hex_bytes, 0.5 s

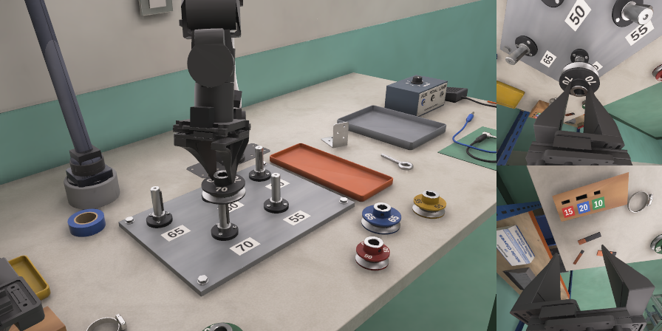R -286 333 316, 0 100 0, 74 0 68, 75. L -52 336 656, -8 97 -24, 94 -1 -33, 29. Camera 454, -2 44 90, 100 4 0

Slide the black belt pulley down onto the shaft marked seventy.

8008008008008008000008057DB88C7FC7EB7F6C03
